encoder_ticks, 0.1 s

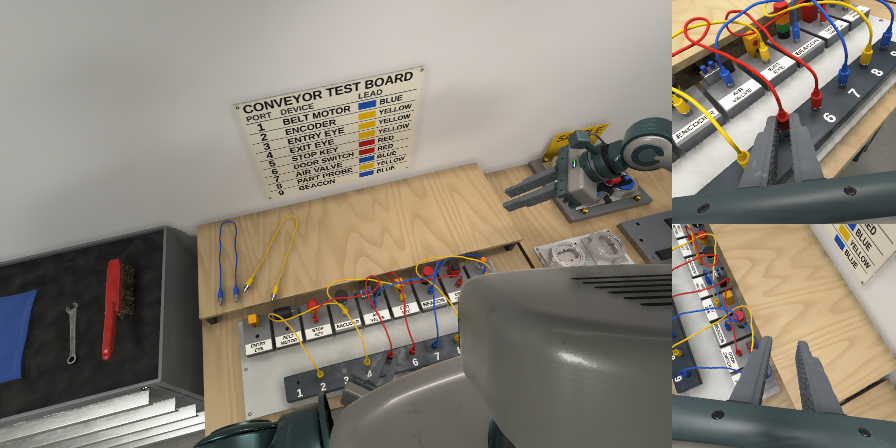R joints 110 86 -120 130 94 -47 -18, 474 -335 1187, 32 48 -82, 84 -54 1, 30. L joints -4 37 -81 132 -41 -58 56, 259 6 930, 64 -50 -58, -61 -79 0, 14. Torso joints 934. Base. Camera 78 122 1861, 54 -7 -84, -23 -97 -6
3300,3030,680,3528,3122,1512,1841,30,2002,2469,1125,3544,1576,1386,2689,14,934,0,0,2048

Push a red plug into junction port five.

3300,3031,680,3528,3122,1512,1841,30,2000,2467,1127,3531,1571,1396,2697,0,934,0,0,2048
